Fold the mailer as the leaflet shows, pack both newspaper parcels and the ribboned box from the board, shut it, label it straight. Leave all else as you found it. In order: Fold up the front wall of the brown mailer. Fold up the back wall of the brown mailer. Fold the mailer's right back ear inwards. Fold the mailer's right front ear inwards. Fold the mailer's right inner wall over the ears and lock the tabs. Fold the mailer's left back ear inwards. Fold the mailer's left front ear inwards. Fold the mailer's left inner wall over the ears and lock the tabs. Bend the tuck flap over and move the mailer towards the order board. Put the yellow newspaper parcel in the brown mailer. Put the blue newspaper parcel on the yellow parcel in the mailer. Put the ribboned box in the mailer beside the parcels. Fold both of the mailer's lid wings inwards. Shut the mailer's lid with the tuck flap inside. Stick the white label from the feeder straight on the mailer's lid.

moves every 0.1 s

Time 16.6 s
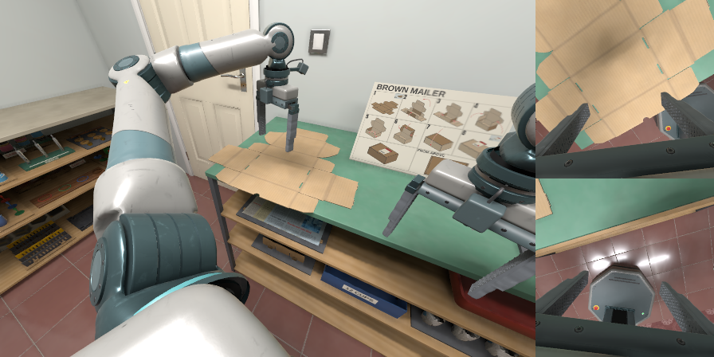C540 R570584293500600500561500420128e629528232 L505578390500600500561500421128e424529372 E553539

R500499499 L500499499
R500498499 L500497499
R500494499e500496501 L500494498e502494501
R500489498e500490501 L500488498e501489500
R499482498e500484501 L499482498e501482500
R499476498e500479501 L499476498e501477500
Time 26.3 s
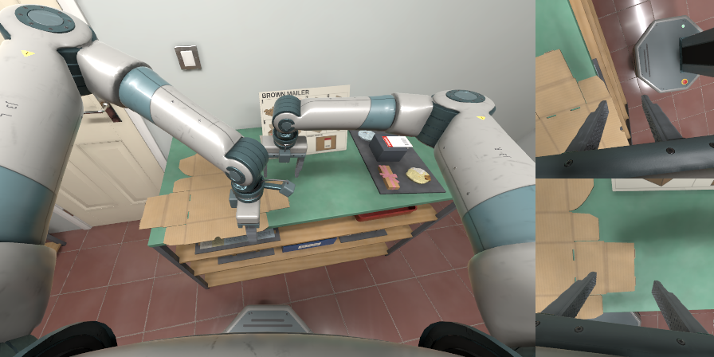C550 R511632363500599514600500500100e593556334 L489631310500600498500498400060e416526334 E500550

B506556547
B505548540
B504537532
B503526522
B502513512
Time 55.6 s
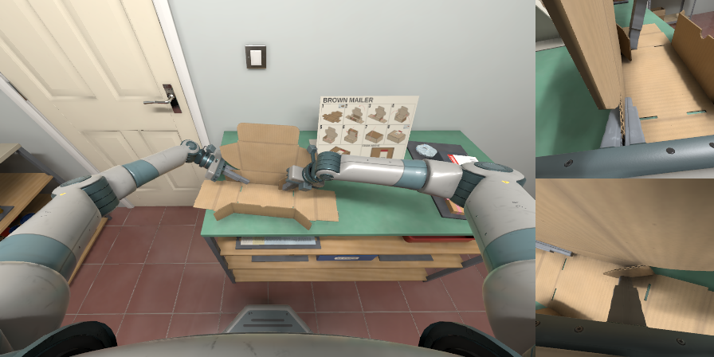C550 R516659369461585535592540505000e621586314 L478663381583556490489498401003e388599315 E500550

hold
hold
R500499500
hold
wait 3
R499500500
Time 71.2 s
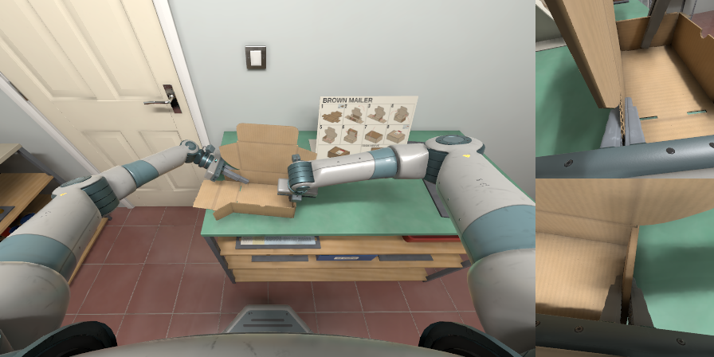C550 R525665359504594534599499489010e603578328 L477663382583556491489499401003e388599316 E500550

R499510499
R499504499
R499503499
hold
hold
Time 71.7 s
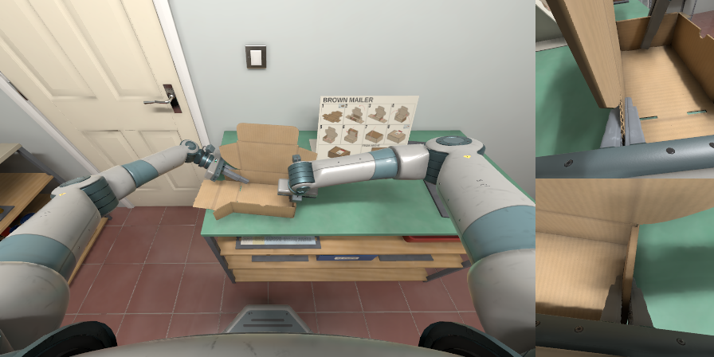C550 R525664359504594534599500489009e604579327 L478663382583556491489499401003e387599315 E500550

hold
R499504499 L502505497500500501510
R499505500 L502503496500500501521
L502501497
L499498497
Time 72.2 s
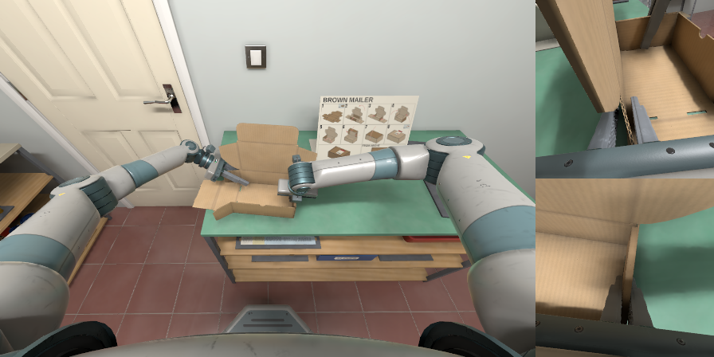C550 R525664358504594535599500489009e604579327 L478663381582556490489499401024e387599315 E500550

L487489499e492491500
L471479502e484485498
L457471504e478480496
L450471505498499500497e478480494
L444476506490492503500
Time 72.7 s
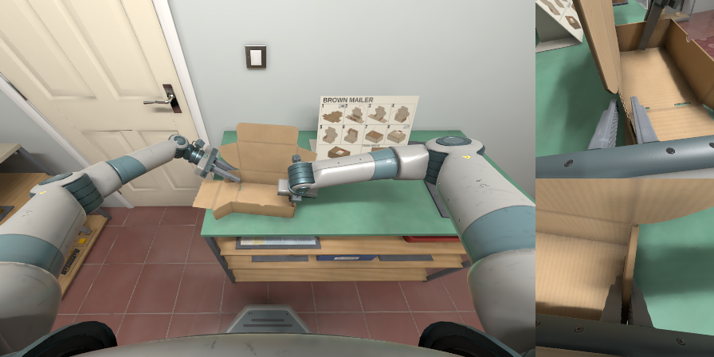C550 R525665359504594535599500489009e604579327 L467656382582556490490498401021e380594313 E500550

L442482508480485506497
L447489508473479508500
L458494509469476509495
L473498510468474509500e499483506
R501506498 L487500510468473509487e504484510
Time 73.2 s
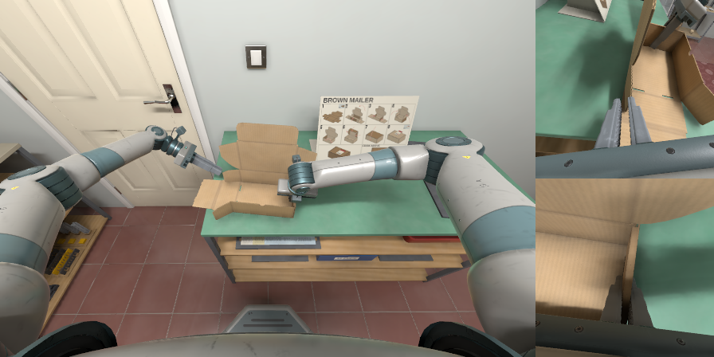C550 R525665359504594535599500489009e604579327 L448652385579561492517466407013e374586311 E500550

L497501511469473509500
L501502511469473509500
L503503511469473509500
L503503510469473508500
L507504505469472508500
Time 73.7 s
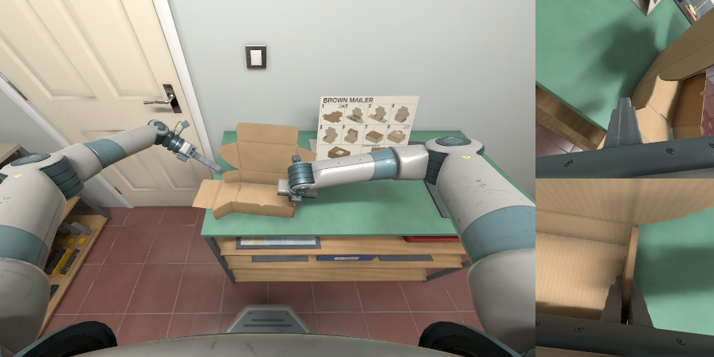C550 R525665359504594535599500489009e604579327 L448653390574567493551437441000e377581316 E500550

L512505499470472508500e508489509
L519508488473473507500e499490502
L523511477478476506500e490490495
L522511465488482505500e478491486
L520510458498490505500e472490480
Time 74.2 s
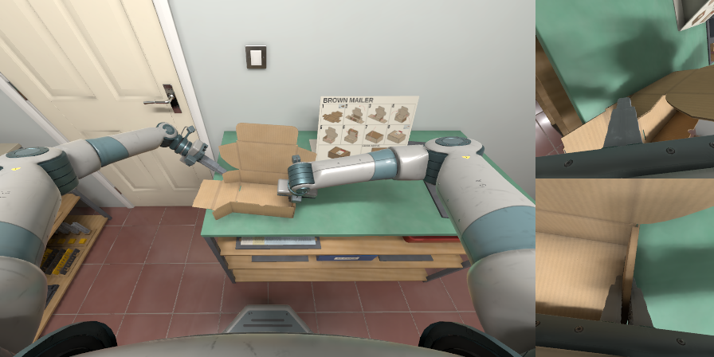C550 R525665358504594535599500489009e604579327 L454657385570571494570430485000e375577316 E500550

L524506457508495506500e473485482
L531503460513498507500e481480489
L537503463515498509500e493472501
L540504467515498511500e507464514
L539503478514498512500
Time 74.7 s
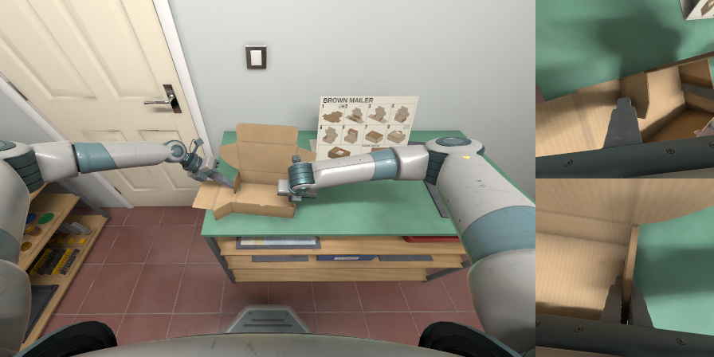C550 R525665359504594535599500489009e604579327 L464659372563578508577439481000e369568312 E500550

L539501490513497513500
L536500503511497512500
L534499513510497511500
L527498517508497509500
L518498514e523498515
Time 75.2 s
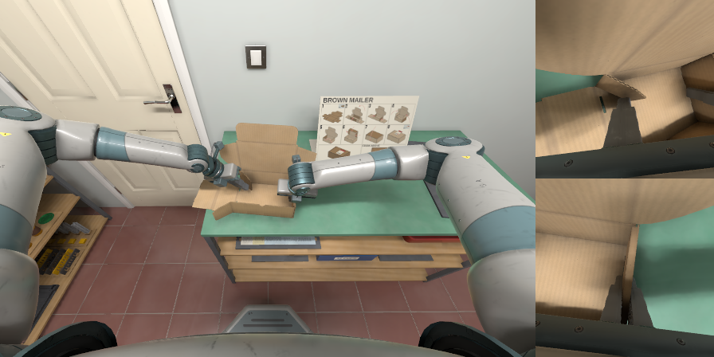C550 R525665359504593535599500489009e604579327 L478660371548585524587458475000e381558323 E500550

Le513500508
hold
hold
hold
hold
hold
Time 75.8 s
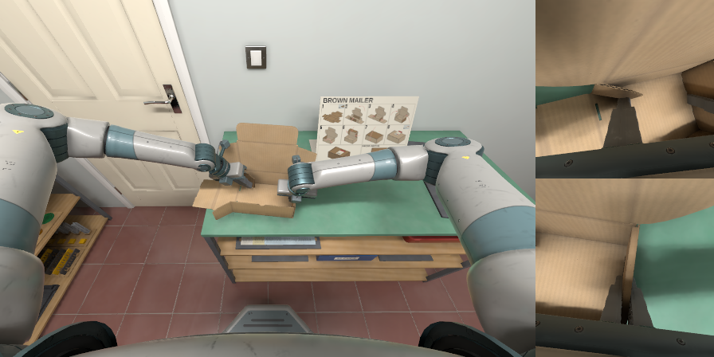C550 R525665359504593535599500489009e604579327 L481660373545585526589460476000e384558325 E500550

hold
L500500501
hold
hold
L501499500
hold
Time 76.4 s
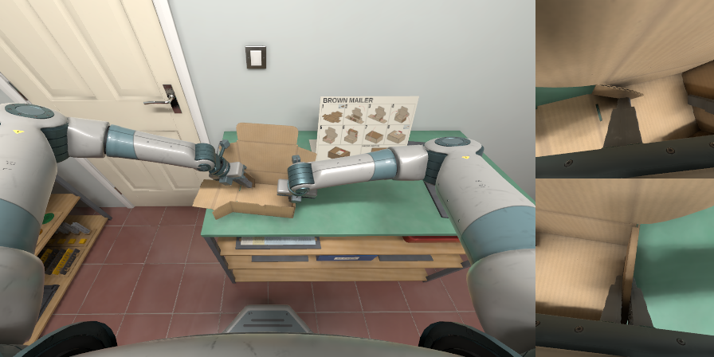C550 R525665359504593535599500489009e604579327 L480660373545585526588460476000e384558325 E500550

hold
hold
L493488490496500500500
L485476482492501501500
L476463478488501502500
L472457476486501503500
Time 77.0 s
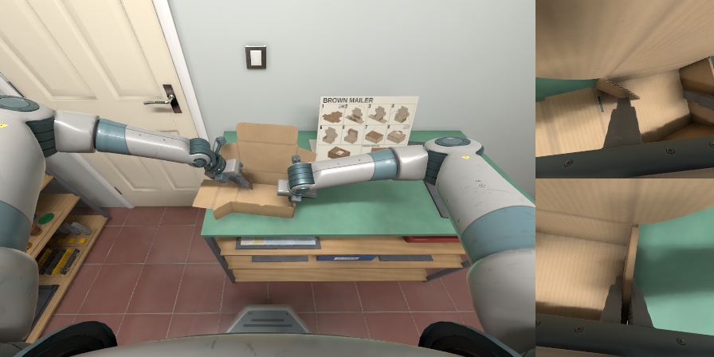C550 R525665359504593536599500489009e604579327 L477655369545587521589460478000e381552323 E500550

L467458473485501502500
L462464467485501501500e468478475
L456477459486501498500e460489467
L453487451488501496500e455500460
Re499499501 L451496445489501495500
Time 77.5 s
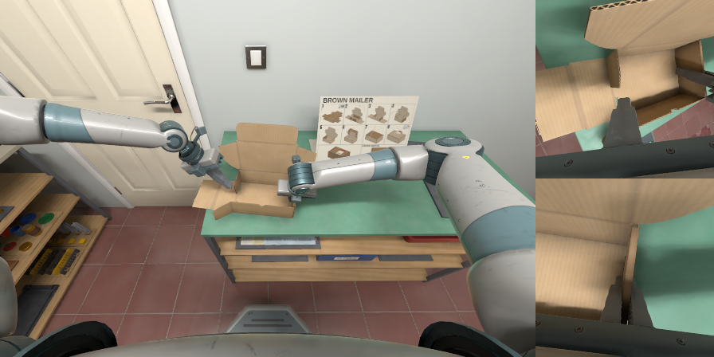C550 R525665359504593536599500489009e604579327 L461642357545589504589456485000e368543313 E500550

L453501443490501495500
L467506443491501496500
L484513444493501497500
L506522450497500499500e487522486
Re499502500 L521531457502500502500e500524501
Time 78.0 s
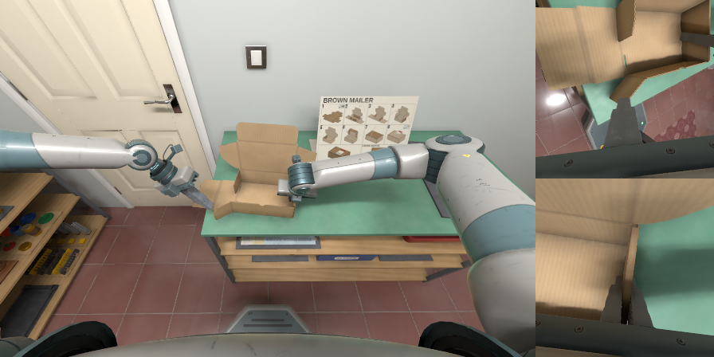C550 R525665359504593536599500489009e604578327 L450644338549587495586451489000e354548298 E500550

L524536470508499505500e508526510
L521538484514500507500e510531512
L515538495517499508500e508541507
L505531509516499507500e504541500
L493522523512499505500e499527496
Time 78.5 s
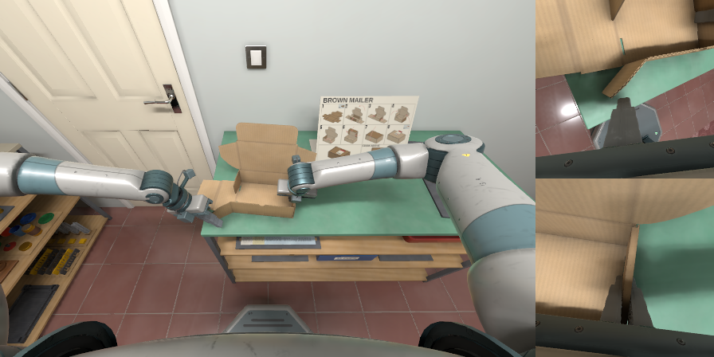C550 R525665359504593536599500489009e603578327 L457660329541591509590460483000e356561301 E500550

L484512537
L480505546
L487502550499500501500
L498500551496500501500
L514500546491500502500
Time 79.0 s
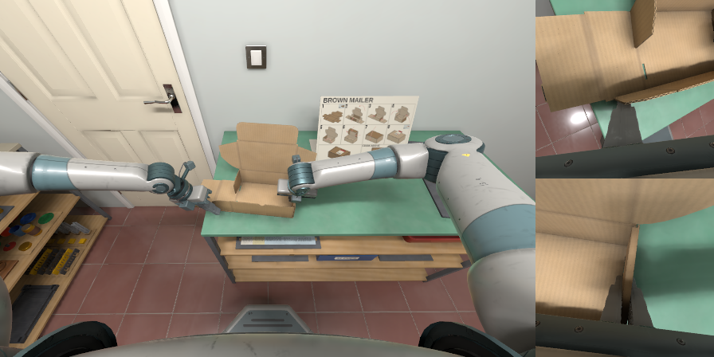C550 R525665359504593536599500489009e604578328 L451664345539591512591463481000e358562303 E500550

L529500539488499503500
L541500530485499506500e558496553
R502506498498499500500 L548500522483499508500e568498555
L551499511483500510500e572497552
L550498501484501512500
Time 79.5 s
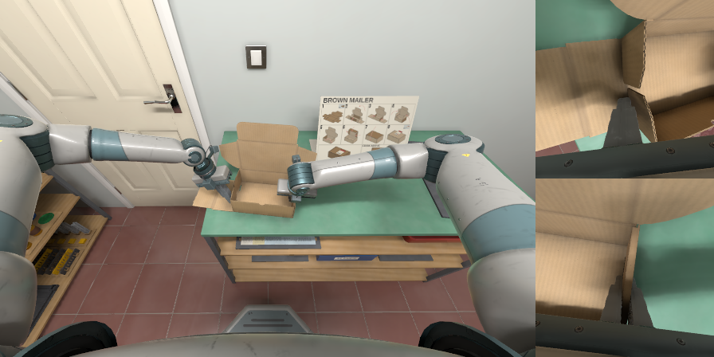C550 R525665359504593536599500488009e603578327 L465664357532595494594467489000e379561322 E500550

L543498488486501512500
L534498478489501511500
L522499477492501509500
L513499483
L506499491498500502500
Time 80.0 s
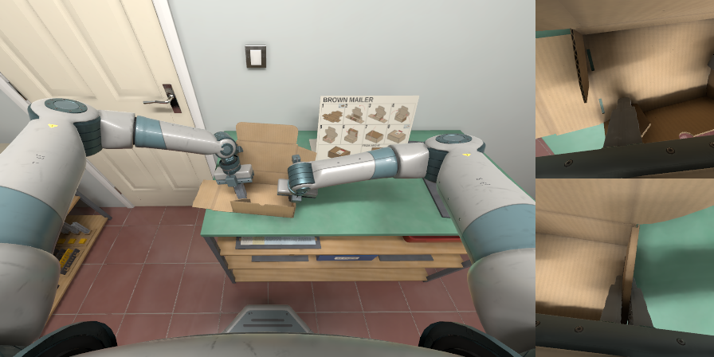C550 R525664359504593536599500489009e603577327 L477664351518596479598479492000e397559332 E500550

hold
hold
hold
hold
L487500513505500495500
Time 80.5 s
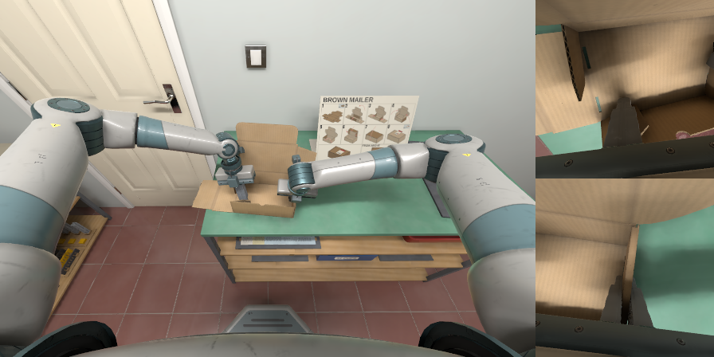C550 R525664359504593536599500489009e603577327 L478664350518596479598480492000e398559332 E500550

L473500524510499490500
L456500522515499486500e440504468
L446500509519499485500
L441499496521499487500
L441496491520500491500
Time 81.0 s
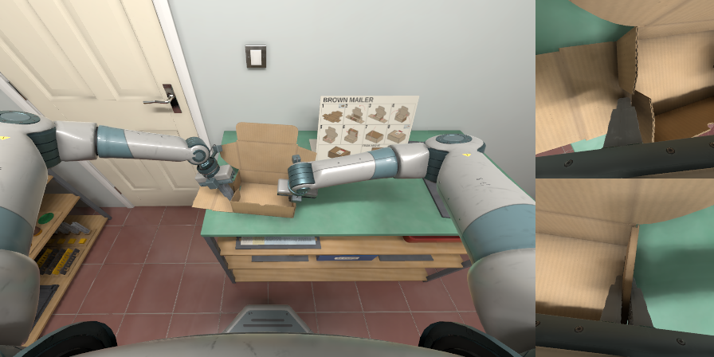C550 R525665359504593536599500489009e604577327 L463664356533594497593467488000e376560319 E500550

L442492499512500501500
L444490513503500511500e483483486
L445488527496499519500e508476509
L444488534492498523500e520474520
L439491531493498524500e521479520
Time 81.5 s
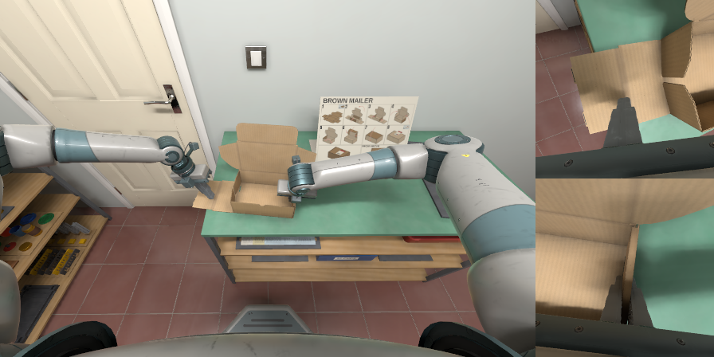C550 R525665359504593536599500489009e603578327 L440661361522597504597478486000e367555313 E500550

L436496525496499524500e518484516
L446506516498499519500
L462515509500500513500
L479514504500500507500
hold
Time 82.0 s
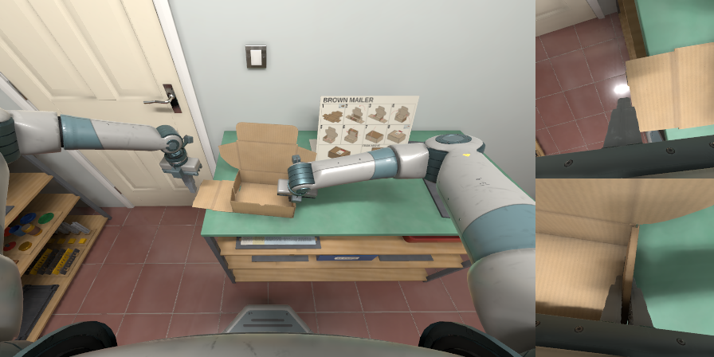C550 R525664359504593536599500489009e604577327 L421663368500600500599500488000e371552316 E500550

hold
hold
hold
hold
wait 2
L502499499
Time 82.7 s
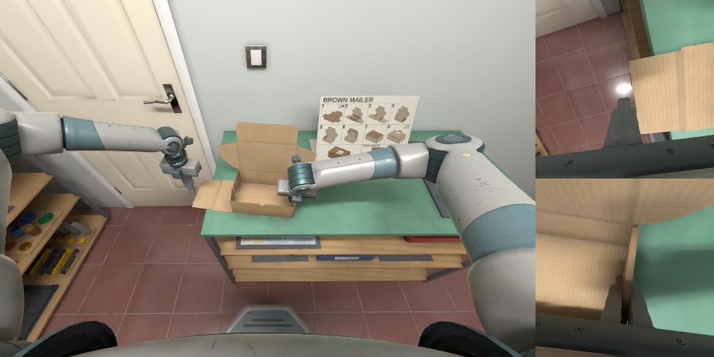C550 R525664359504593536599500489009e603578327 L420664368498600500599502487000e371552316 E500550

hold
hold
hold
hold
L501503500
L501506500500499500500
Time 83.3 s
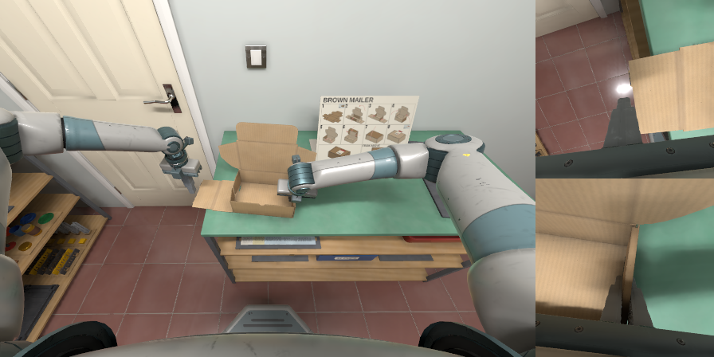C550 R525665359504593536599500489009e603578327 L421664368499600500599501487000e371552316 E500550

L503507499
L506506498
L509503498
L510501498
hold
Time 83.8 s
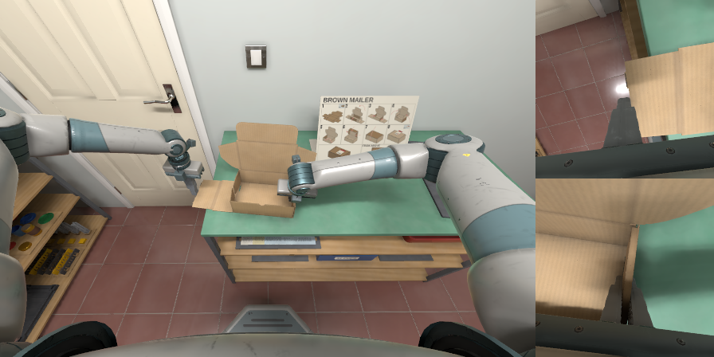C550 R525664359504593536599500489009e603578327 L422667368498600500599502488000e372553317 E500550

L505498499
L505494499500500496500
L505489499499500492500
L505487500499500485500
L506488499498500480500
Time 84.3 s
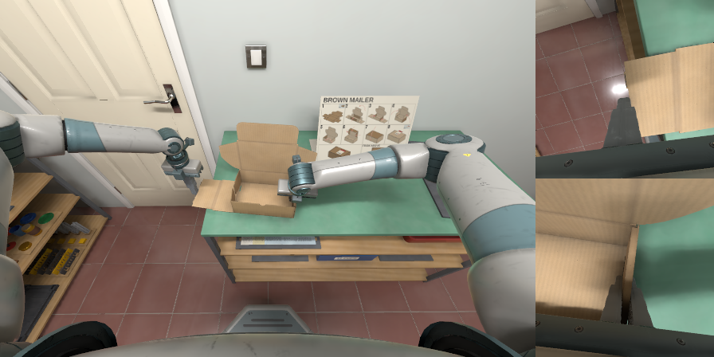C550 R525664359504593536599500489009e604577327 L423665368504600499599496489000e370554315 E500550

L506491500498500476500
L506492499497500474500
L506493499497500473500e481522479
L507493499497501473500
L509493499498500473500
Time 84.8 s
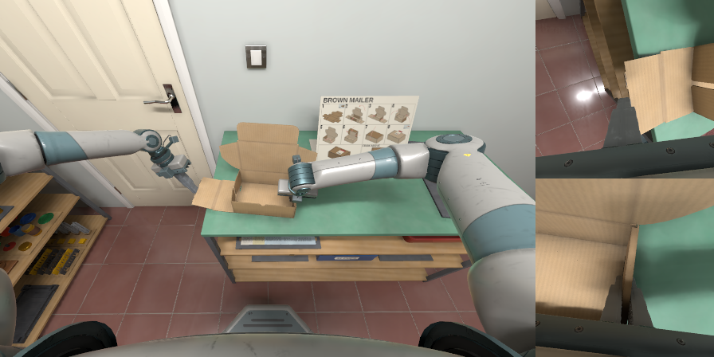C550 R526665359504593536599500489009e604577327 L424662367536593495592463490000e361561306 E500550

L512493499498500473500
L514493499498500473500
L516491498497500473500
L521486497497500474500
L524479497498500475500
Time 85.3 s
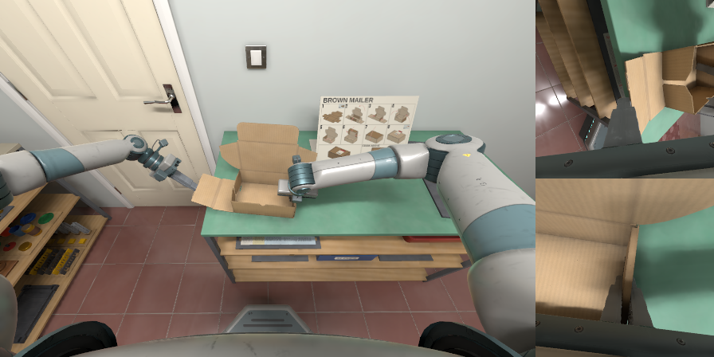C550 R525665359504593536599500489009e604578327 L429659367566575492574433492000e358572300 E500550

L529470496498500480500
L534466496499500486500e501503500
L542472495499500492500e504497506
L548484494500500496500e508497511
L552498493
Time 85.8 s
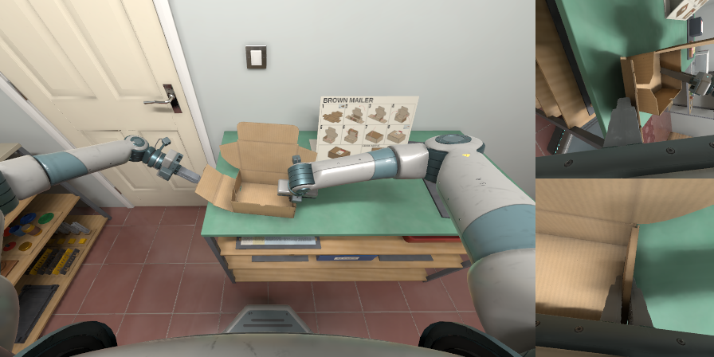C550 R525665359504593536599500489009e604578327 L442649366579561491560421493000e358574300 E500550

L552505493500500499540
L547502494500500500540
L540494494500500500536
L527491496
hold
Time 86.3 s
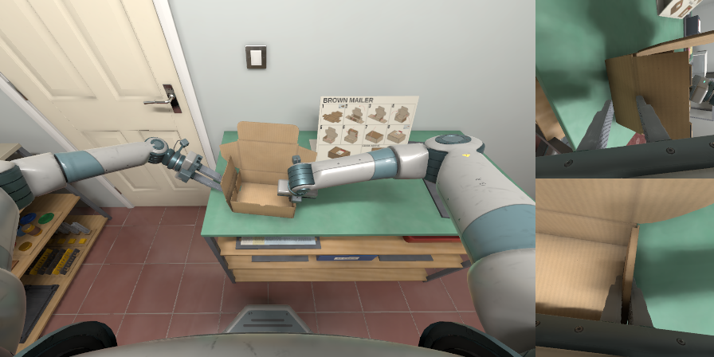C550 R525665359504593536599500489009e603578327 L459649364579560491560420493042e362575304 E500550

hold
hold
hold
hold
hold
L512493499500501501500
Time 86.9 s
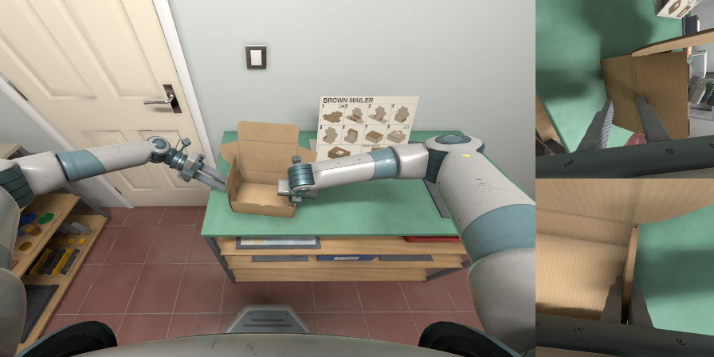C550 R525665359504593536599500489009e604578327 L460648363579560491560420493042e362575305 E500550

L522488499500501503523e509487513
L531485498501501506500
L533487498501501509538
L531493497502501514500
L524501498504500519495
